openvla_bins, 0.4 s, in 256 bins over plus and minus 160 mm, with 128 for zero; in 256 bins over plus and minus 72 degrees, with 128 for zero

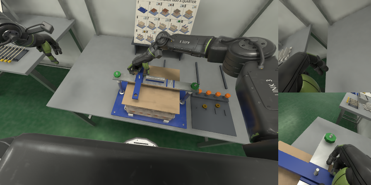R -4 -93 615, -6 76 65, -98 -16 8, 28, tips 16 17 106, 16 76 108, 6 44 74, -10 40 66, -21 39 60. L -388 -170 515, 0 51 86, 24 84 -49, 51, tips 15 -14 124, 24 -80 125, 6 -80 125, -10 -40 66, -21 -39 60. Base. Camera 1409, 0 -51 -86

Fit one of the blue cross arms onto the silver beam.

123 127 128 128 128 128 73 128 128 128 128 128 128 128 128 128 128 128 128 128 128 128 128 128 128 128 128 128 135 128 128 128 128 128 128 128 128 128 128 128 128 128 128 128 128 128 128
